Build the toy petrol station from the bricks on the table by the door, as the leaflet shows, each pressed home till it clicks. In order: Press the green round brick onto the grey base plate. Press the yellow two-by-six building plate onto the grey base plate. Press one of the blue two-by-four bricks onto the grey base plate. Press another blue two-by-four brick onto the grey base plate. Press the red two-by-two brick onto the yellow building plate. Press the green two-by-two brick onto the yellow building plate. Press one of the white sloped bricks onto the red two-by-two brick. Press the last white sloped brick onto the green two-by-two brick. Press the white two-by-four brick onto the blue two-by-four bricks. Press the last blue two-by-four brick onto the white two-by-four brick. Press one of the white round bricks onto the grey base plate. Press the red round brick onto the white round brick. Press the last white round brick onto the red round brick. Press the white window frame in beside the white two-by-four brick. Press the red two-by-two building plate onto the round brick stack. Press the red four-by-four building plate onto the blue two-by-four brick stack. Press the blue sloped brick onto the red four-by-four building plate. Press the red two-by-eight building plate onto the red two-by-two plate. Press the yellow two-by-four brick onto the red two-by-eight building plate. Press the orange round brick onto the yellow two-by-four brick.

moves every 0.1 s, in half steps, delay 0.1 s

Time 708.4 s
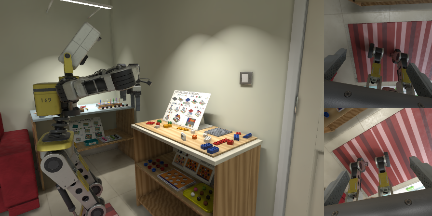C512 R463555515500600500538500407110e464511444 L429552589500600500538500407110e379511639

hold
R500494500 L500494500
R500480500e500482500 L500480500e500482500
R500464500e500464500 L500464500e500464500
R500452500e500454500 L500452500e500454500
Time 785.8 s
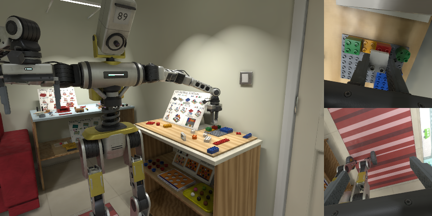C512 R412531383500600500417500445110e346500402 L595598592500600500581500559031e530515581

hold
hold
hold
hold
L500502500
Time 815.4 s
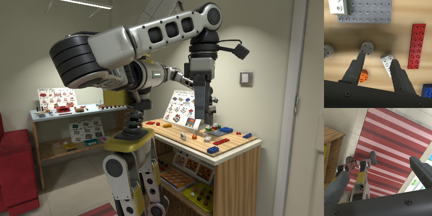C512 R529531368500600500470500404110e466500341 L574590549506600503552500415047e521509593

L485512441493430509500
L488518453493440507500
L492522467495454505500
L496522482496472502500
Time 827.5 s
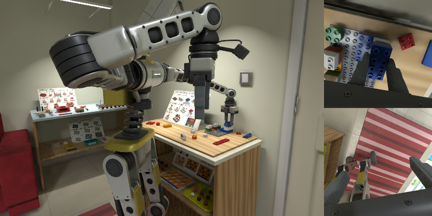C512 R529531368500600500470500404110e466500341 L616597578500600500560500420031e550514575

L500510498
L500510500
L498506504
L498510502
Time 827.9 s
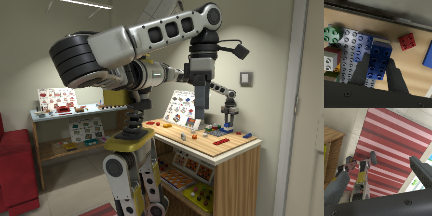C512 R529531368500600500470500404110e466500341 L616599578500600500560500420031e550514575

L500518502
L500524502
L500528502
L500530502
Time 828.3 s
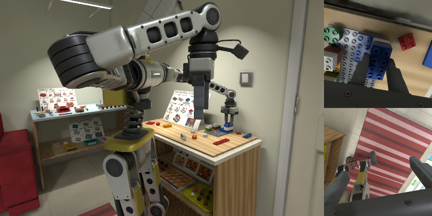C512 R528531367500600500470500404110e466500341 L616599578499600500560500420031e551515574

hold
hold
hold
L498512500
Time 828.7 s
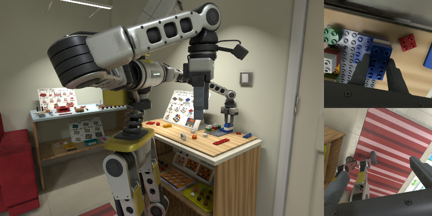C512 R528531367500600500470500404110e466500341 L616600578500600500560500420031e551515574

L498502500500502500510
hold
L500498500500500500500
hold
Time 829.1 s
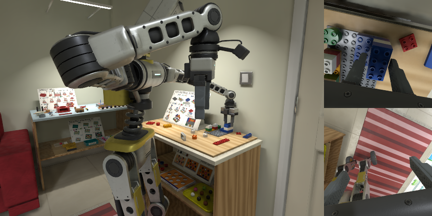C512 R529531368500600500470500404110e466500341 L616600578500600500559500419041e550515575

L502496500
L502480500
L496464498
L472456487500502500500
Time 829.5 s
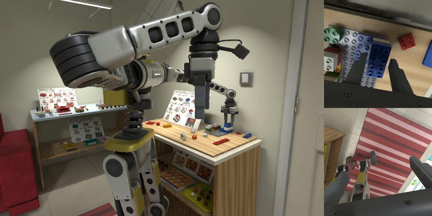C512 R529531368500600500470500404110e466500341 L616597578500600500559500419041e550514575

L445458474500504500500
L419472465500506500500
L406486459500506500506
L400496456498506500500
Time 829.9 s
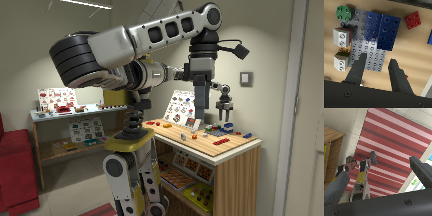C512 R529531368500600500470500404110e466500341 L600589571500600501556500417047e534509587

L400502456498508502500
L398508456500508502500
L402514457500506502500
L421524465498506502500
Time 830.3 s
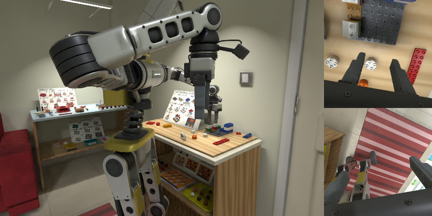C512 R529531368500600500470500404110e466500341 L579590562500600501552500414047e520509593

L445532476
L470530487
L489522495500502500500
L498512498
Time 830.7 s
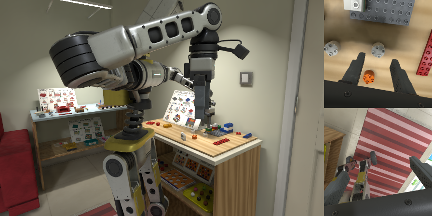C512 R529531368500600500470500404110e466500341 L571596559500600500550500413047e518508594

hold
hold
L500518500500504500500
L500536500500508500500
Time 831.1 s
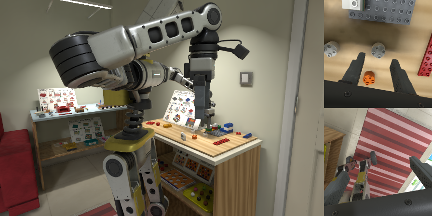C512 R529531368500600500470500404110e466500341 L571598558500600500548500413047e519509594

L500544498500510500500
L500542498500510500500
L498540500
L498536500
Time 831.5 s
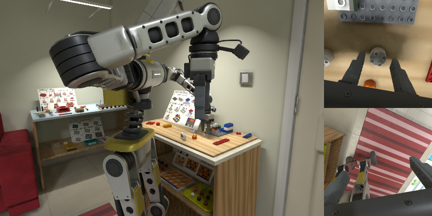C512 R529531368500600500470500404110e466500341 L571607558500600500543500410047e524510592

L500524500
L500512498498500500460
L500506500500500500460
L500502500500500500460
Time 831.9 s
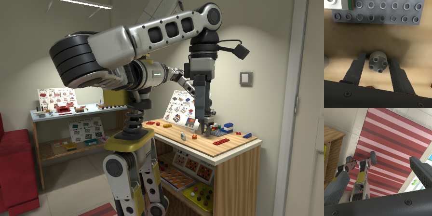C512 R529531368500600500470500404110e466500341 L571611558500600500543500410031e525511591

L500500500500500500490
L500498500500500500490
L502484500500496500490
L506468501500490500500
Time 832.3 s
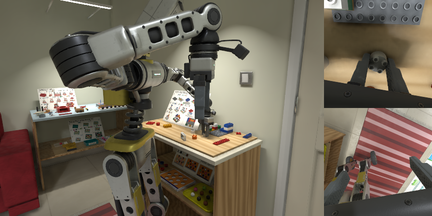C512 R529531368500600500470500404110e466500341 L571610558500600500544500410030e525510591

L525458509500476500500
L550458516500464500500
L573472523500456500500
L580490525500456500500
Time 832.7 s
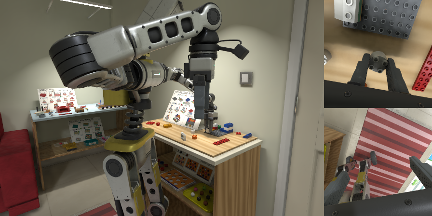C512 R529531368500600500470500404110e466500341 L581602561500600500564500423030e526510591

L565512520500464500500
L544526515502474500500
L521528508502486498500
L506520501500494498500
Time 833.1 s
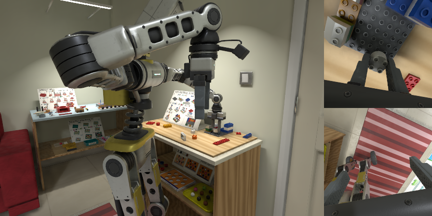C512 R529531368500600500470500404110e466500341 L591606564500600500578500437030e534512587

hold
hold
hold
L500508500
L500514500
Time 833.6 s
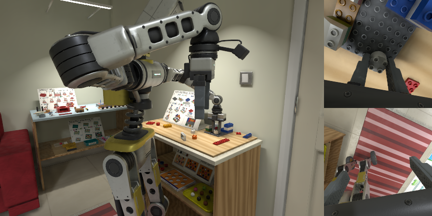C512 R529531368500600500470500404110e466500341 L591607564500600500579500438030e535513587

L498512500
L498506500
L498514500
L500522500
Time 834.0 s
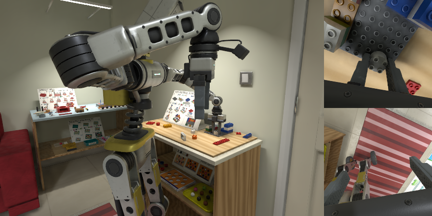C512 R529531368500600500470500404110e466500341 L591608564500600500578499438030e535513586

L500522500
hold
hold
L498510500
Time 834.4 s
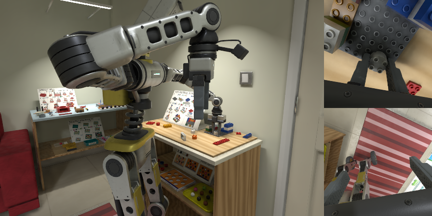C512 R529531367500600500470500404110e466500341 L591609564500600500579500438030e536513586

L498502500500500500510
L500500500
hold
L500498500
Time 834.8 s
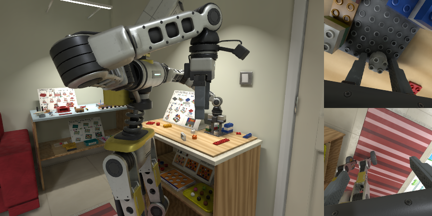C512 R529531368500600500470500404110e466500341 L591609564500600500579500438040e536513586

L500496500
L500480502
L496462502
L472456515
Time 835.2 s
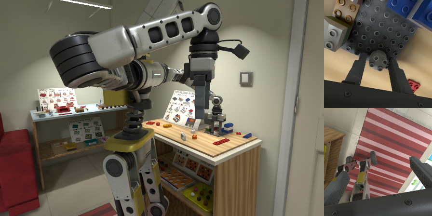C512 R529531368500600500470500404110e466500341 L591605565500600500579500438040e533512587

L445460531500498500500
L423474546
L410488553500498502506e409482529
Re504504500 L408498553500498502500e408488521
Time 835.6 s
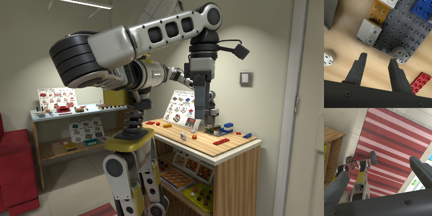C512 R529531368500600500470500404110e466500341 L578599572501600500579499439040e522509593

L417502546e415490516
L438504536
L455508526
L477506513
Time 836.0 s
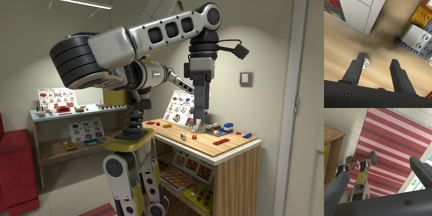C512 R529531368500600500470500404110e466500341 L562600582500600500580500439046e503506596

hold
hold
L500500500 B499500501
L500500500500498500500 B491500511
B477499528
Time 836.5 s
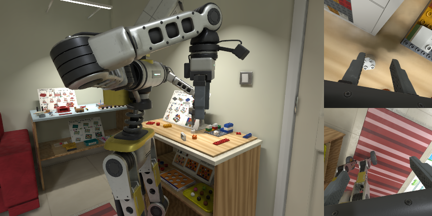C512 R529531368500600500471500404110e466500342 L559600583500600500581500441046e500506597

L494500503 B463499546
R495496505 L493498505 B455498556
R498498502 B454498557
B461498548
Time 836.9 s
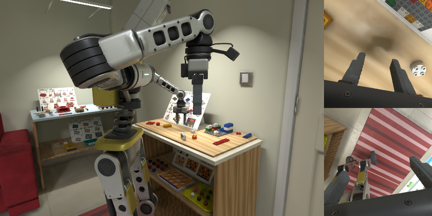C512 R527531383500600500486500401110e470500347 L523600600500600500589500454046e463506604

B474499532
L504500498 B490499514
R504504498 L508502497
hold
